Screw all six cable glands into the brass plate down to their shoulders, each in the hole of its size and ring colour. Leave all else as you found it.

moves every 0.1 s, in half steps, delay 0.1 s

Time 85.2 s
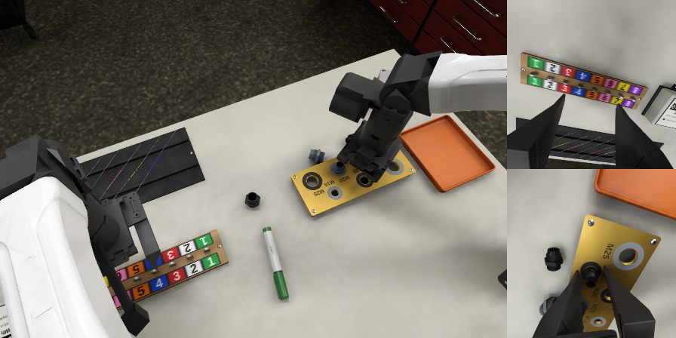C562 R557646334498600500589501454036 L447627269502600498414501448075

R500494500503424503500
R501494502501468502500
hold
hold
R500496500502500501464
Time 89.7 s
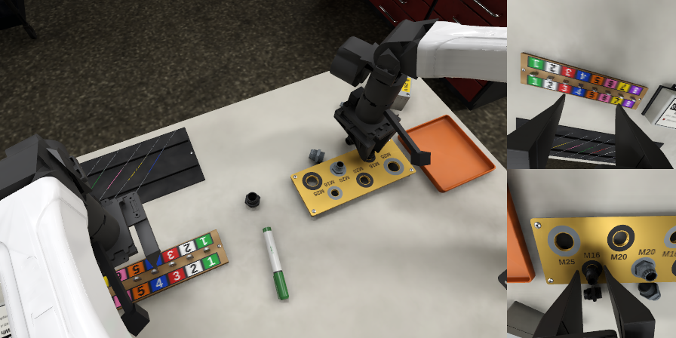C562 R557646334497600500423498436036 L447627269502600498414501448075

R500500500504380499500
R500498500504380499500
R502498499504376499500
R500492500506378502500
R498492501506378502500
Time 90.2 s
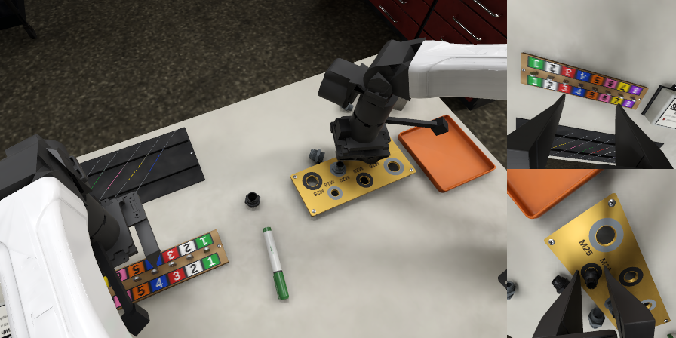C562 R557647334498600499516500401036 L447627269502600498414501448075

R496494499506376502500
R498496499504376501500
R499494502504378501500
R501494504503386503500
R501494502503426503500
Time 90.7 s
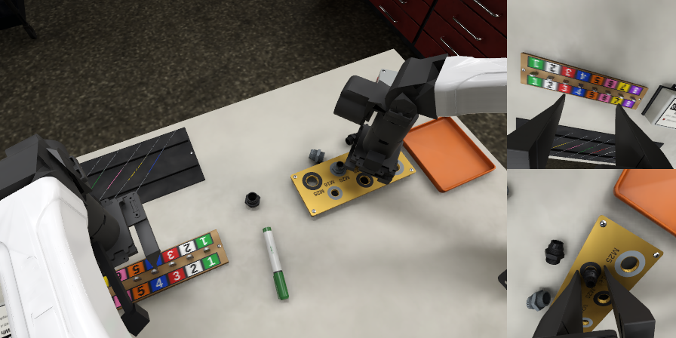C562 R557647334498600500596502472036 L447627269502600498414501448075

R501494502501468502500
hold
hold
R500496500502500501464
R498496499
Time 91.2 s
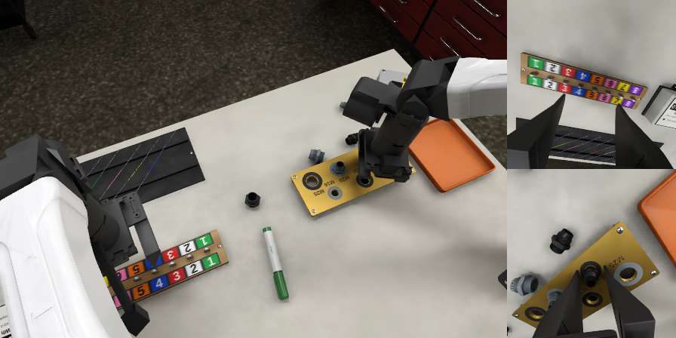C562 R557647334498600500599502486034 L447627269502600498414501448075

R500496500
R502496501500508500500
R502500501498546499500
R501502498499590498500
R503504503499620498500
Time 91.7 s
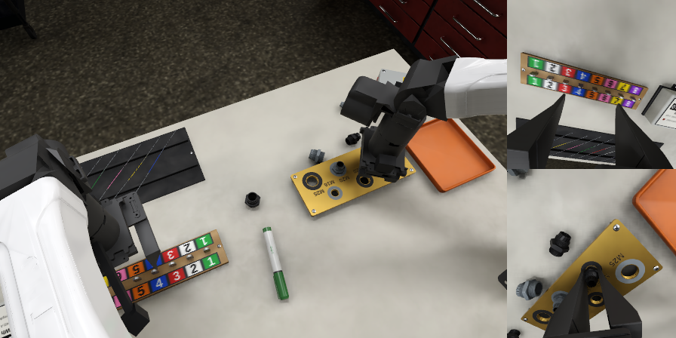C562 R556647334498600500591502459019 L447627269502600498414501448075

R505502503497626497500
R502502501496624499500
R500502500496626499500
R500502500496624499500
R500502500496622499500
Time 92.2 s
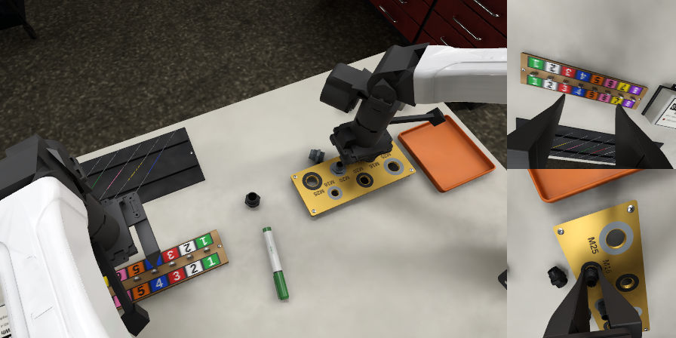C562 R557647334498600500519500402019 L447627269502600498414501448075

R500502500496622499500
R500502500496624501500
R500498500496622501500
R500494500495624503500
R500494500495624503500
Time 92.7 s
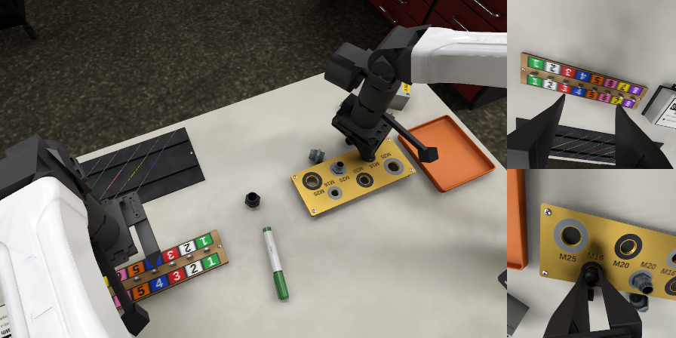C562 R557647334497600500419498441019 L447627269502600498414501448075

R500494500495626503500
R500494500496624501500
R500494500495622503500
R502494501497624503500
R502496501497624503500
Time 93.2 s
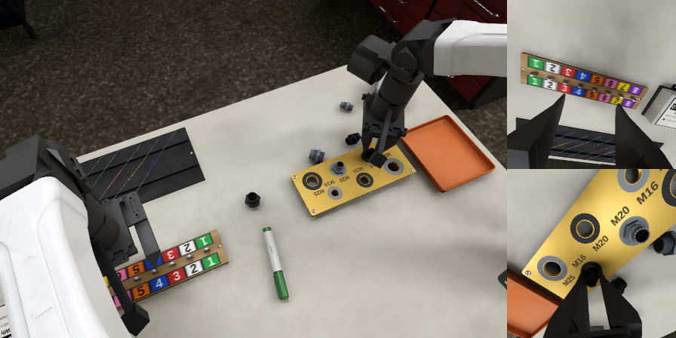C562 R557647334497600500409497542019 L447627269502600498414501448075

R499496498495622503500
R497496495495612503500
R501496498498574501500
R504496501500532500517
R502496501500508500500
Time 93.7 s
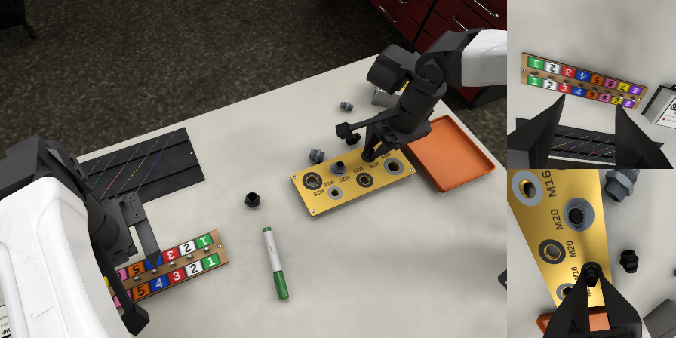C562 R557647334497600500461499592028 L447627269502600498414501448075

hold
hold
R502496501500494500500
R502496501500454500500
R499494502502410501500
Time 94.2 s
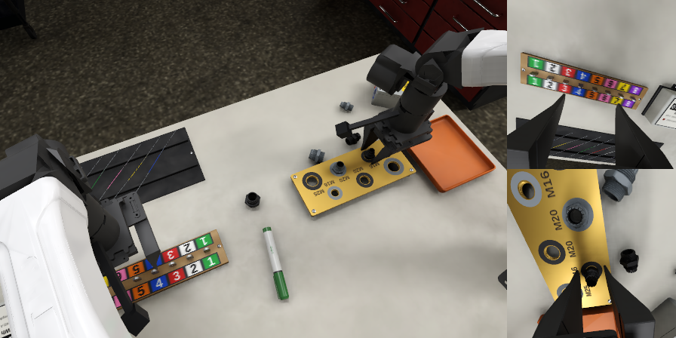C562 R557647334498600500452499588036 L447627269502600498414501448075

R497498503502384501500
R497504497502378501500
R501506498501376498500
R501506498502376499500
R498504499502376501500
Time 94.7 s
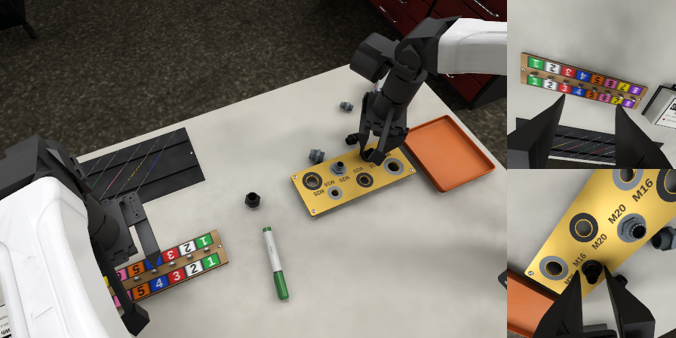C562 R557646334497600500400497506036 L447627269502600498414501448075

R499504498502376501500
R498504499502378499500
R498504499502378499500
R498502499504378499500
R500498500504378499500
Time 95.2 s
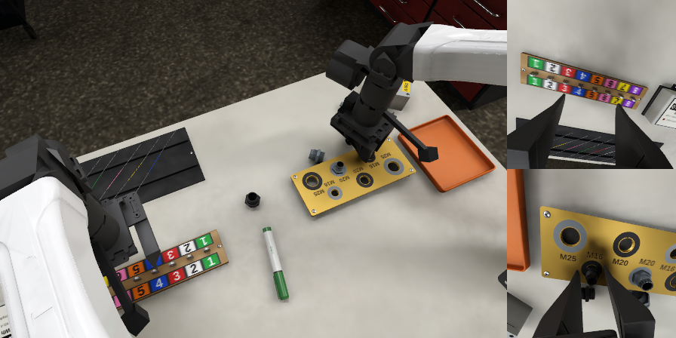C562 R557646334497600500446499416036 L447627269502600498414501448075

R500498500504378499500
R502496501504380499500
R500492500506378502500
R498492499506378502500
R498494499506376502500
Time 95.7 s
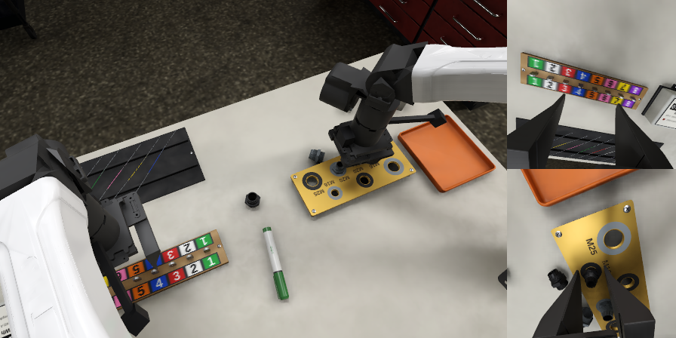C562 R557647334498600500545501411036 L447627269502600498414501448075

R498496499504376501500
R501496502504380501500
R503494505504388501500
R502494501501424502500
R502494501501466502500
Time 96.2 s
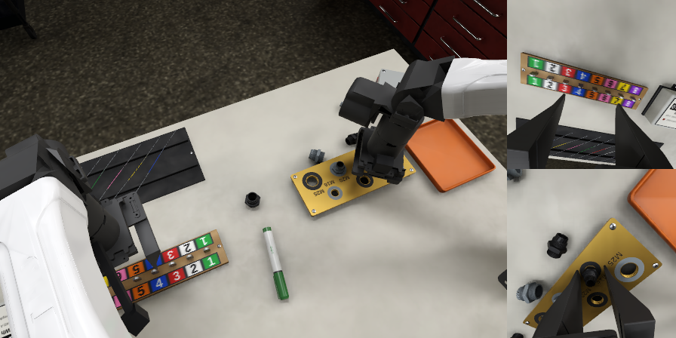C562 R557647334498600500599502483036 L447627269502600498415501448075

R501496502
hold
R501494502501500502464
R500496500500500500500
hold
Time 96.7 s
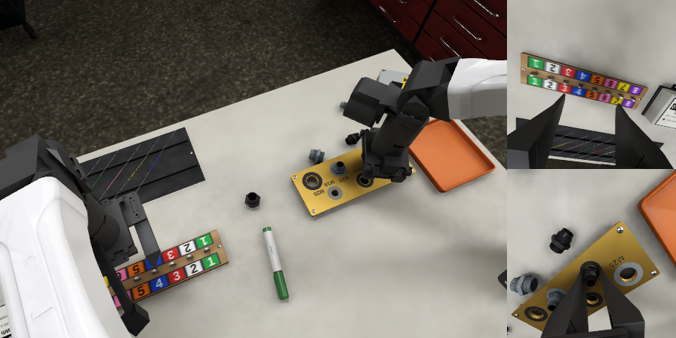C562 R557647334497600500599502487019 L447627269502600498415501448075

R502496501
R500496500500508500500
R500500500501548498500
R502504501499592498500
R503504503497618497500
R505504503496624499500
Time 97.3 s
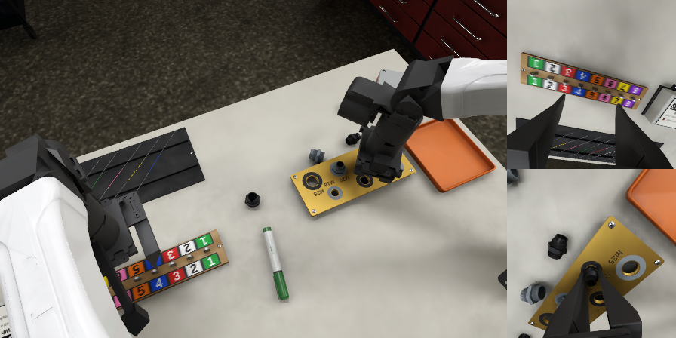C562 R557647334497600500586502449019 L447627269502600498414501448075

R502504501496626499500
R502502501496624499500
R502502501494624498500
R502502501494624498500
R502502501494624498500
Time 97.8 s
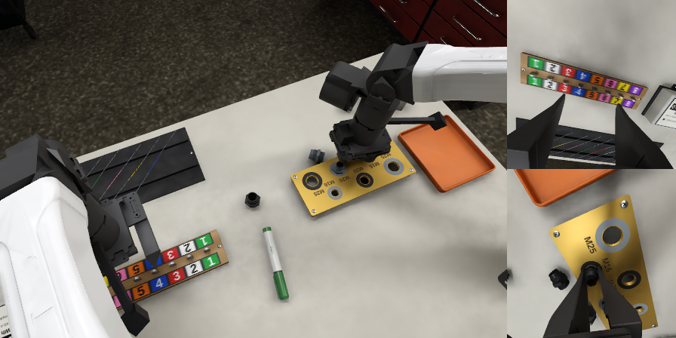C562 R557647334497600500500500400019 L447627269502600498414501448075

R500502500494626498500
R500498500496624501500
R500496500496622501500
R501496498496624501500
R502496499495622503500
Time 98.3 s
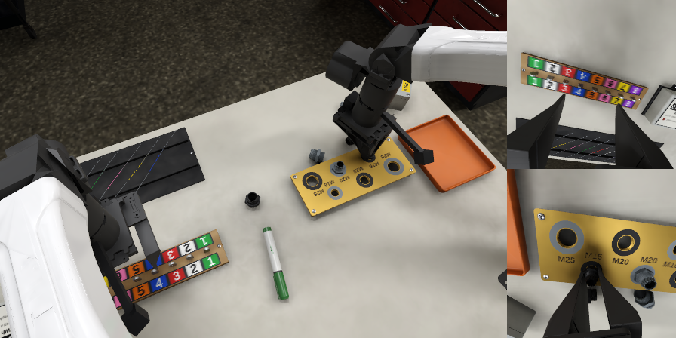C562 R557647335498600500413498451019 L447627269502600498414501448075

R501496498495624503500
R501496498495626503500
R501496498495624503500
R501496498495622503500
R499496496495622503500
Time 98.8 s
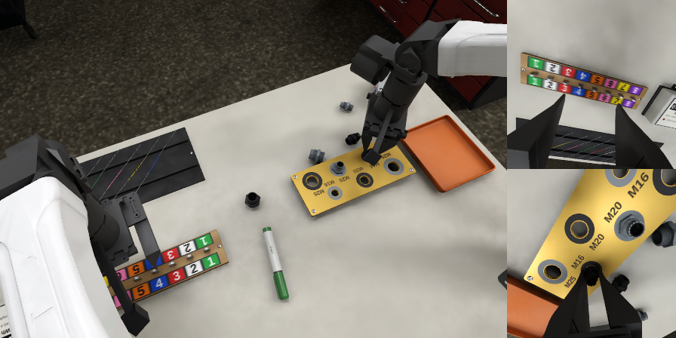C562 R557647335497600501409497542019 L447627269502600498414501448075

R498496493496612501500
R501498498498576501500
R502498501498534501517
hold
R501498498500502500500
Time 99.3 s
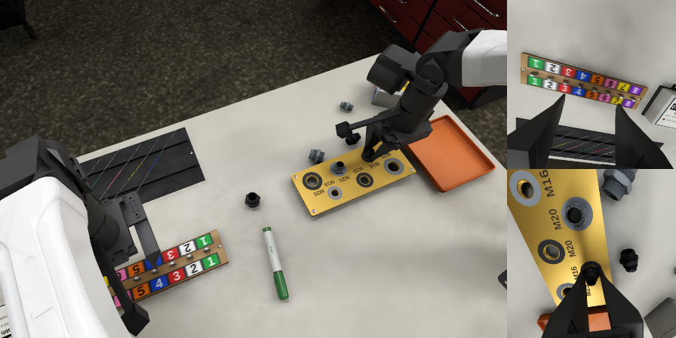C562 R557647335497600500462499592032 L447627269502600498414501448075

hold
R502498501500494500500
R502496501500454500500
R500496500500410500500
R498500501502384501500
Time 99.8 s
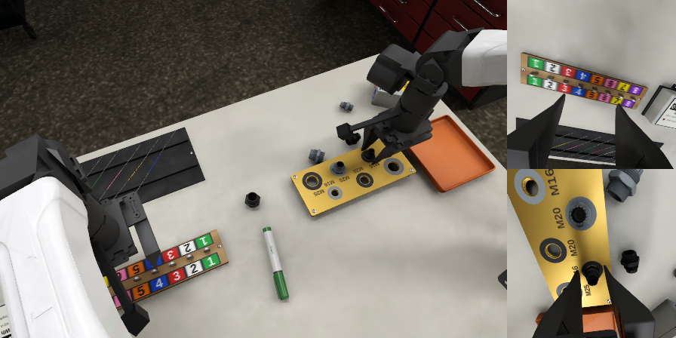C562 R557646334498600500445499583036 L447627269502600498414501448075

R497504497502376501500
R499506498502378501500
R498506499502378501500
R498504499502376499500
R499504498502376499500
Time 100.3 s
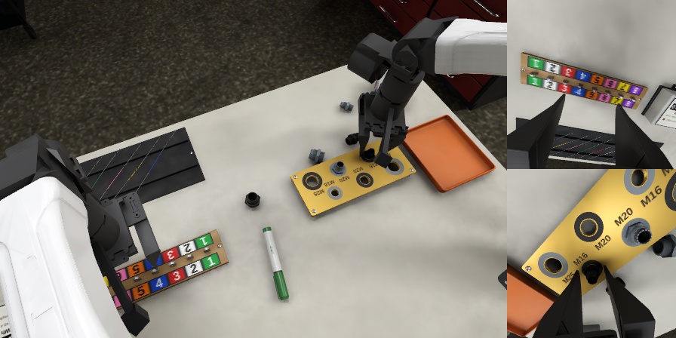C562 R557646334497600500400497505036 L447627269502600498414501448075

R498504499502376499500
R500504500502378499500
R499500502504376499500
R498498499504376499500
R500498500504378499500
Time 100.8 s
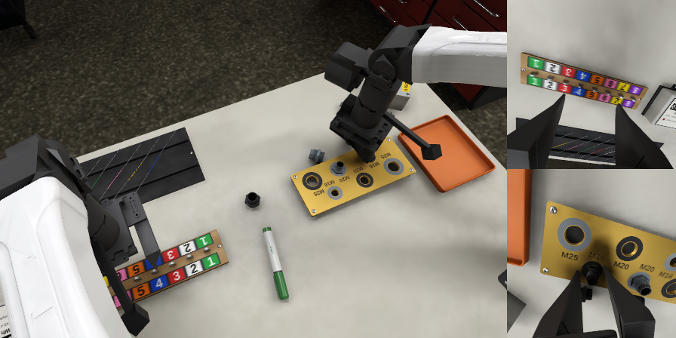C562 R557646334497600500455499411036 L447627269502600498414501448075

R502498499504376499500
R502494501506376502500
R498494501506378502500
R496494499504378501500
R496496499504378501500
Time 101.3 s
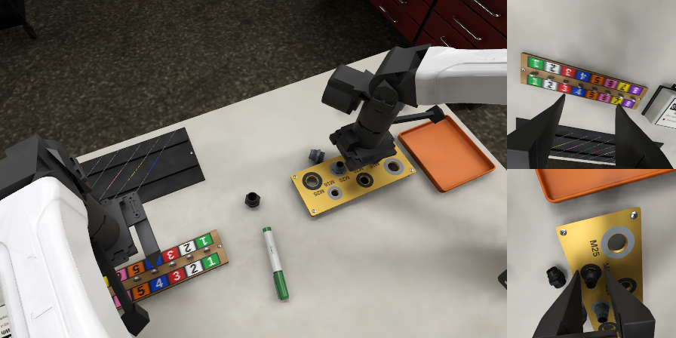C562 R557647334498600500554501416036 L447627269502600498414501448075

R498496501504378501500
R499496502503386503500
R501496498501424502500
hold
hold
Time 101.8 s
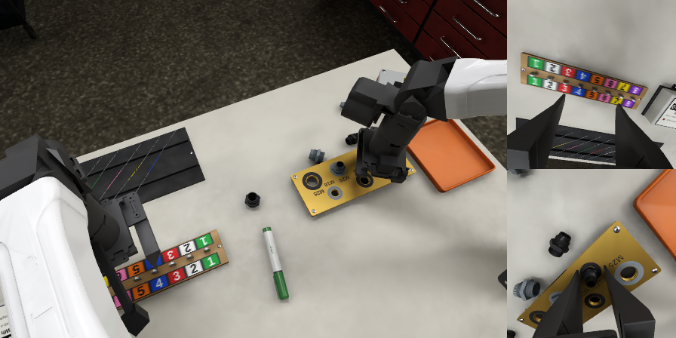C562 R557647334498600500599502485036 L447627269502600498414501448075

hold
R500496500499498502464
R498498499
hold
R501498498500508500500
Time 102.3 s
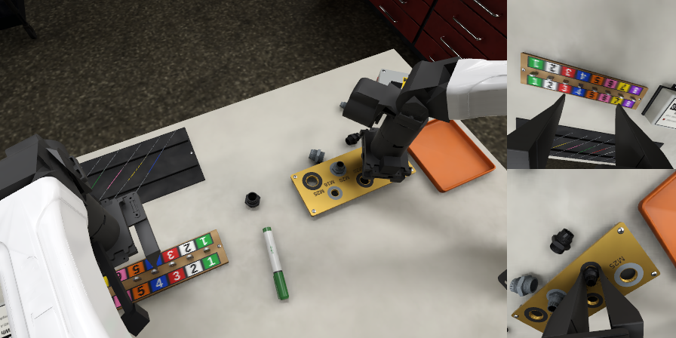C562 R557647334498600500599502487019 L447627269502600498414501448075

R499500496498548499500
R501504498496592499500
R502504501496618499500
R505504503496626499500
R502504501494626498500
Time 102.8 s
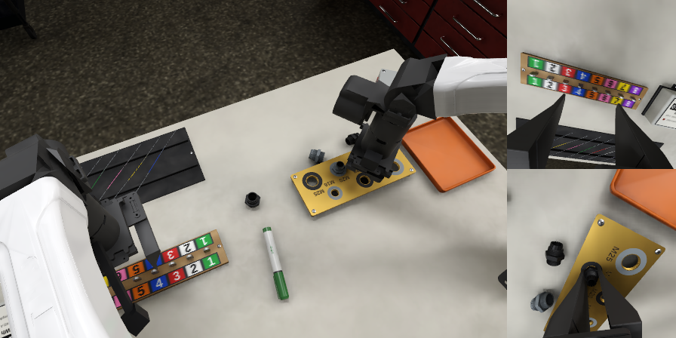C562 R557647334498600500574502433019 L447627269502600498414501448075

R502504499494628498500
R501504498496624499500
R500504500496624501500
R500504500494626500500
R500504500494628500500
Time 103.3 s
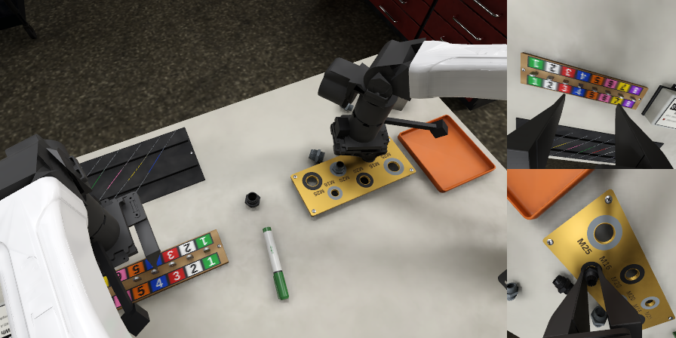C562 R557647334497600500479500402019 L447627269502600498414501448075

R500500500496626501500
R500496500496624501500
R500496500495624503500
R502496501495624503500
R502496501495624503500
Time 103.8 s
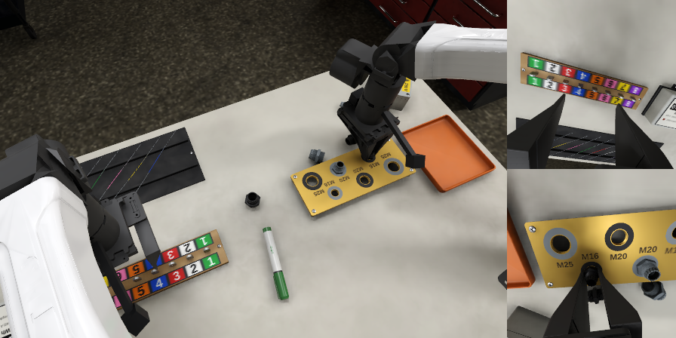C562 R557647334497600501405498470019 L447627269502600498414501448075

R502498501495624503500
R502498501495626503500
R502498501496624501500
R501498498496622501500
R497498495496614501500
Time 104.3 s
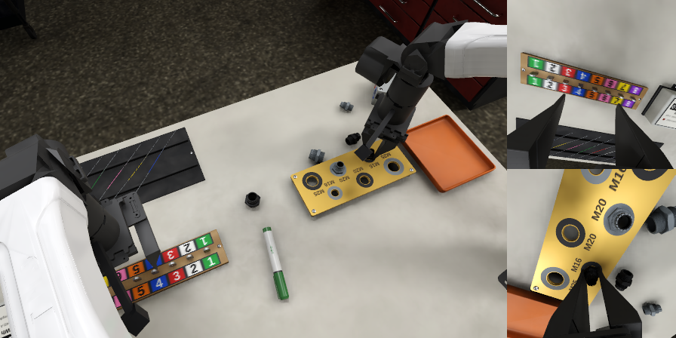C562 R557647334497600500426498567019 L447627269502600498414501448075

R501498498498578501500
R504498501498534499517
hold
hold
hold
